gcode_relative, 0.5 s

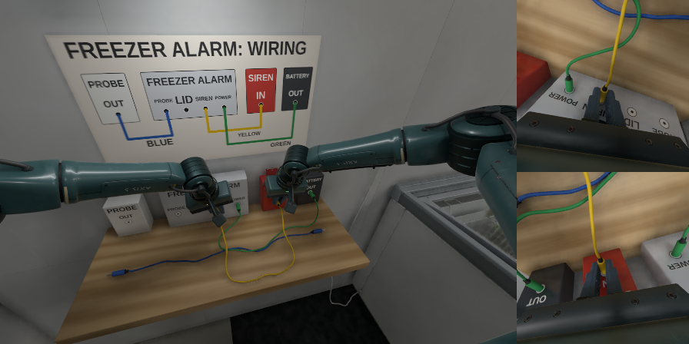R 574 -188 64, 40 6 -91, -1 100 6, 11. L 570 -1 64, 39 -16 -91, -1 98 -18, 11. Base. Camera 113 -20 496, 81 -19 -55, -22 -97 0

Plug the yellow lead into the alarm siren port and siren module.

T1 G91 G1 X9.1 Y-0.3 Z1.0 A0.0 B0.0 C0.0 S0.0
T2 G91 G1 X9.1 Y0.7 Z1.2 A0.0 B0.0 C0.0 S0.0
